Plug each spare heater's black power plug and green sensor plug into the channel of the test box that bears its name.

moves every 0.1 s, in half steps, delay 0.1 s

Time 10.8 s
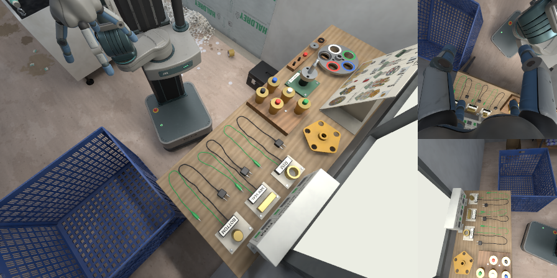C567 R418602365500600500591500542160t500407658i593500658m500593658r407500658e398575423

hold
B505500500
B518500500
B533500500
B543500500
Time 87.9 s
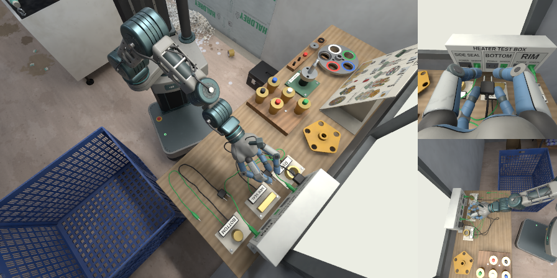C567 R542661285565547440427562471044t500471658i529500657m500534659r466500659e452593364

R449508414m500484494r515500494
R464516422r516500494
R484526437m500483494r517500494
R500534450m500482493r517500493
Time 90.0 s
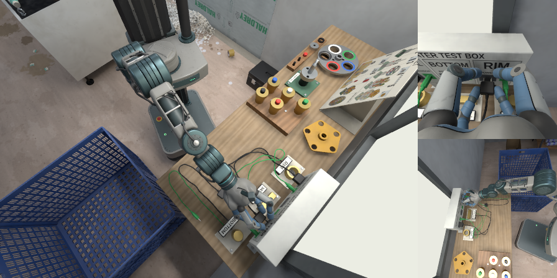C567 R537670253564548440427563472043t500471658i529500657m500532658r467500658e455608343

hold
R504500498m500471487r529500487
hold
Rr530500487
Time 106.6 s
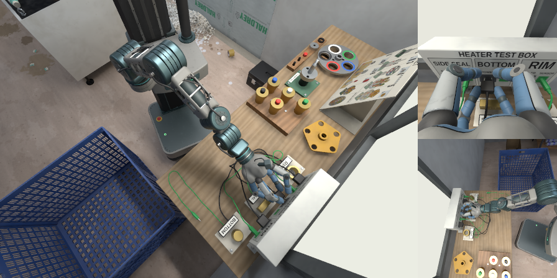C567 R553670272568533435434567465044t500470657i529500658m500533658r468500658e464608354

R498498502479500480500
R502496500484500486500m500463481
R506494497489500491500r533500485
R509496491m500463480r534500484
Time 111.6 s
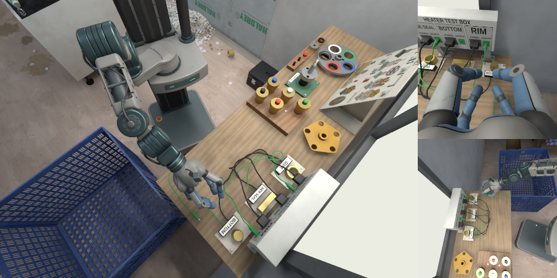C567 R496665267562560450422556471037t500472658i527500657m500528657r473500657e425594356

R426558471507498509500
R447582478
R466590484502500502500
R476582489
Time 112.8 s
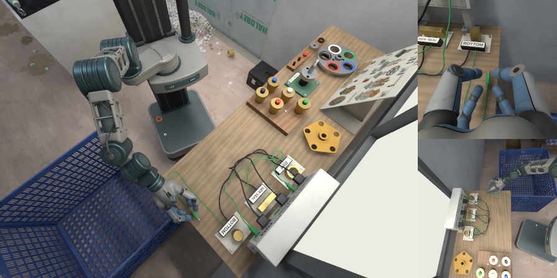C567 R475693259559567454419552473037t500472658i527500657m500528657r473500657e418608343

R520530481
R525540477500498500500
R520536479
R511532489
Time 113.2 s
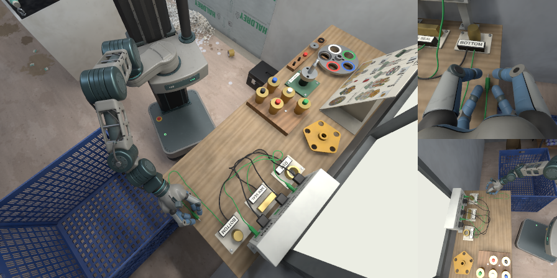C567 R479699256559567455419552472036t500472658i527500657m500527657r473500657e421612339

R504528498t500506500i495500500m500495500r506500500
R498520502t500502499i498500499m500498499r502500499
R496512502t500505498i493500498m500493498r507500498
R496508502t500505500i496500500m500496500r504500500e494514503
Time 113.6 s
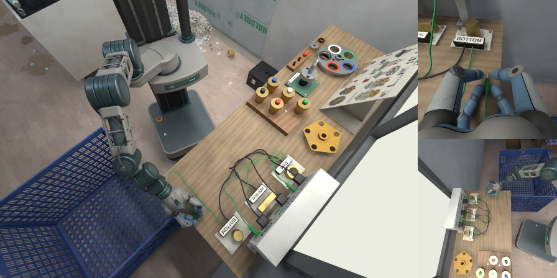C567 R480704255559567455419552472029t500475657i525500657m500524656r477500657e422616336

R496508502t500503501i497500501m500498501r502500501e494514503
R498508502t500503501i498500501m500504502r496500502e500506498
R498510502t500503500i497500501m500505501
Rt500502499i498500499m500499500r501500500
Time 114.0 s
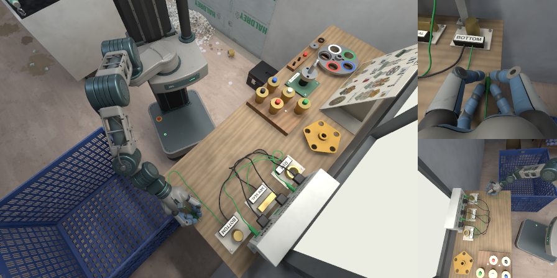C567 R480704255559566454420552472022t500480658i521500657m500521656r480500656e422618337

R498510502502500500500t500504498i495500497m500495498r505500498
hold
Rt500502499
R500504500m500496499
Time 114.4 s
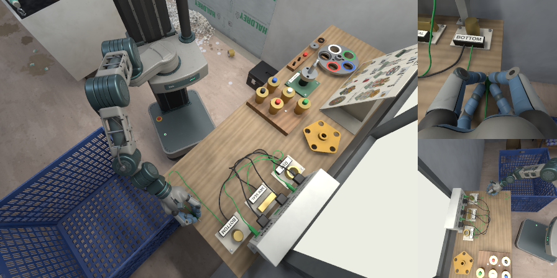C567 R480704255560566454420553472017t500484656i516500655m500520656r481500656e422618336

R500498500
R498488502
R498478502
R500468500
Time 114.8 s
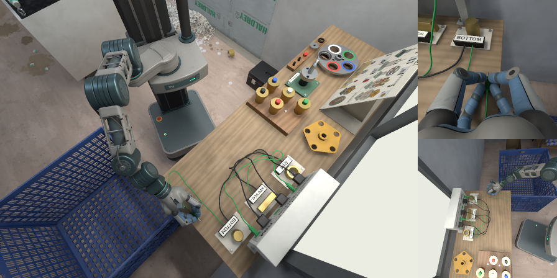C567 R479703255559567455420553473017t500484656i516500655m500520656r481500656e421617337

R502464498
R502470500
R500478500
R500488500
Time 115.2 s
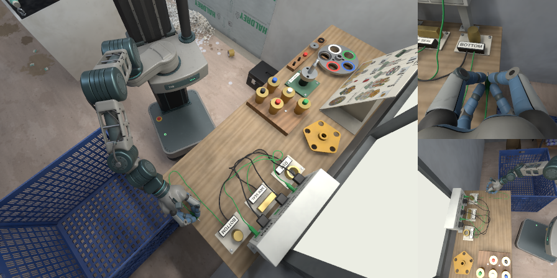C567 R480697255559567455420553473017t500484656i516500655m500520656r481500656e421613338

R500494500
hold
hold
hold
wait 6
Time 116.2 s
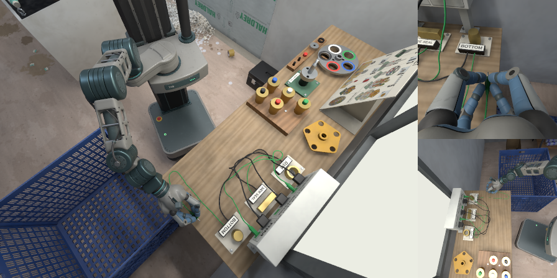C567 R480695255559567455420553472017t500484656i516500655m500520656r481500656e421612339

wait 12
R504474500
R508446499500502500500
R514418500500504500500
R520402499500506500500e508452533
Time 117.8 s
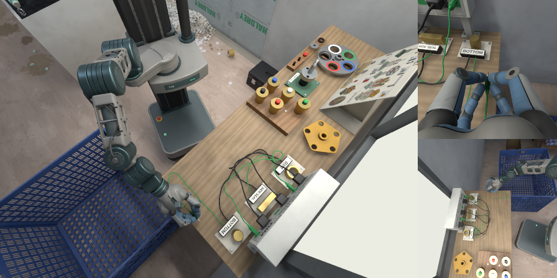C567 R480688255559567454419553473017t500484656i516500654m500520656r481500656e421609340

R531396502500506500500e512456535
R543402507
R566422514500504500500
R587448519500504500500
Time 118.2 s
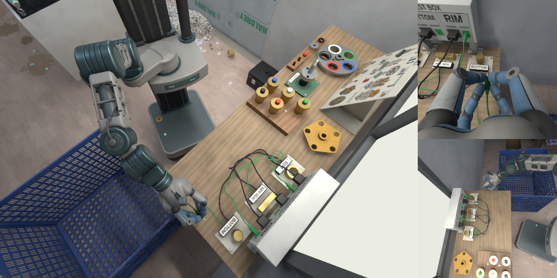C567 R488667256557566452419553476017t500484656i516500654m500520656r481500656e424599347

R600474526500504500500
R602494527
R604504529498504500500
R604506529e564504508
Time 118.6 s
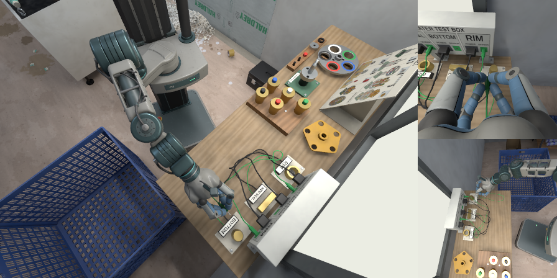C567 R509663261556567451418553478017t500484656i516500654m500520656r481500656e435595350

R607506531e563512506
R602506529500502500500
R594514523
R582522514500502500500
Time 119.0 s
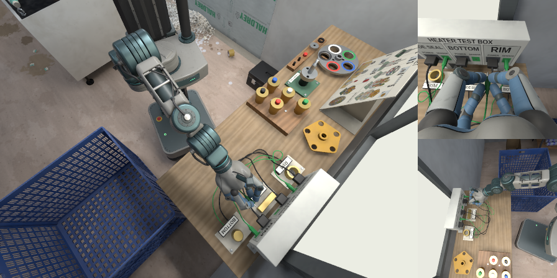C567 R531664268556566450418553479017t500484656i516500654m500520656r481500656e448597352

R560532497
R543536489
R525528487
R515518492
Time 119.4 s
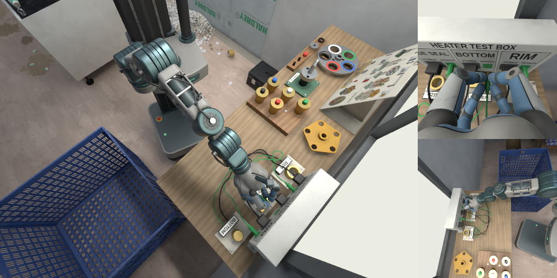C567 R543671267555567450418553480017t500484656i516500654m500520656r481500656e459601349

hold
R502504500
R500500500
hold
hold
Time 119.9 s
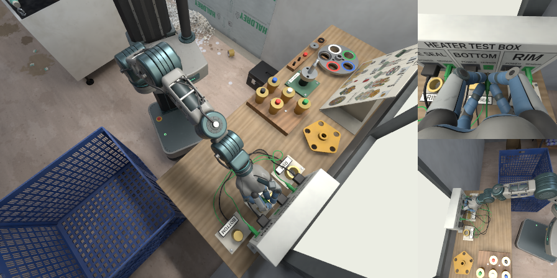C567 R544672266555566449418553480017t500484656i516500654m500520656r481500656e461603348

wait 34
R505500493
R512500486500500502500
R514500486
R509498489
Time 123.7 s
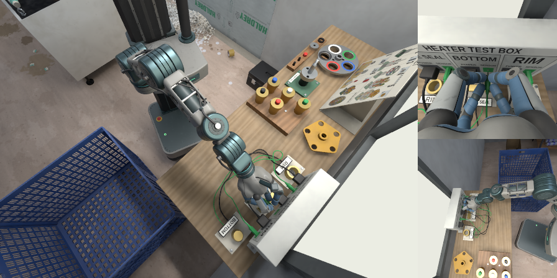C567 R546672264555567450417552480017t500484656i516500654m500520656r481500656e463604347

R503498496
hold
hold
hold
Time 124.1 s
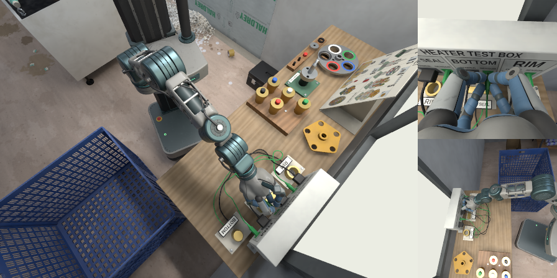C567 R546672264554567450417552480017t500484656i516500654m500520656r481500656e464605346

hold
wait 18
R502500498
R503498496t500502499i497500499m500492497r508500497
R505498495i496500499
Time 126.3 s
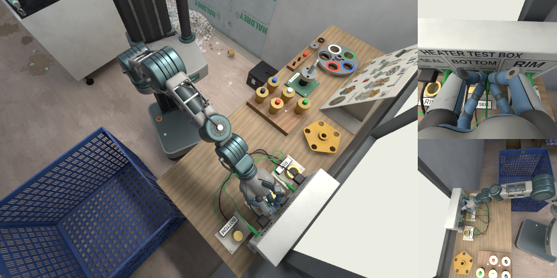C567 R547672263554567450417552480017t500484656i516500654m500520656r481500656e464605346

R505498495m500492497
Ri498500499m500492496
hold
R502500498
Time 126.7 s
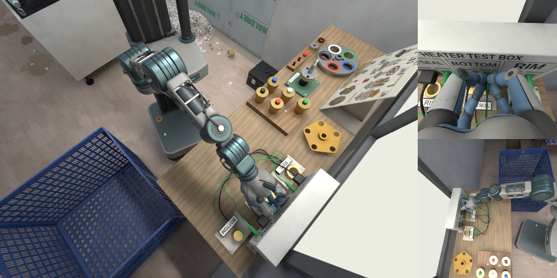C567 R547672263554567450417552480015t500486655i512500653m500519656r481500656e465606346

hold
hold
hold
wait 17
R500500500498500498500m500493497
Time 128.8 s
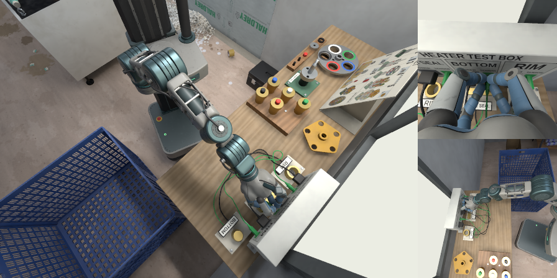C567 R547672263554567450417552480015t500486655i512500653m500519656r481500656e465606346

R500500500496500497500t500496501i505500502m500498499r502500499
Rt500490502i511500503m500504500r496500500
Rt500489502i514500504m500507501r493500501
R500502500t500492502m500506501r493500501
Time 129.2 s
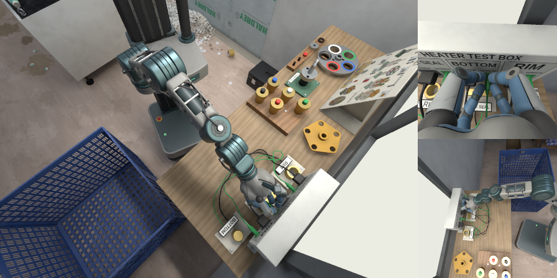C567 R547672263555565448418553479023t500479656i518500655m500522656r479500656e464606346

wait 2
R500500500i503500501
Rt500499500r501500500
Ri504500501r501500500
hold
R500500500i504500502
R500500500498500496500
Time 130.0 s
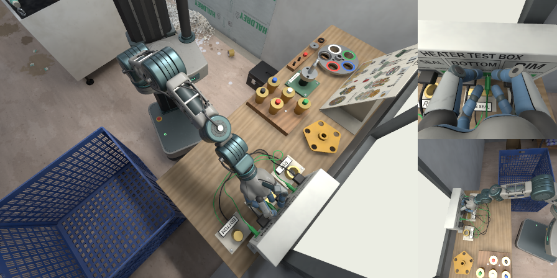C567 R547672263555565448418553479034t500474657i525500657m500526657r474500657e464606346

R498500500493500493500t500498500i506500502m500502500r498500500
R496500502486500488500i507500502
R495504507481502480500
R491508509479502476500i506500501e476518515
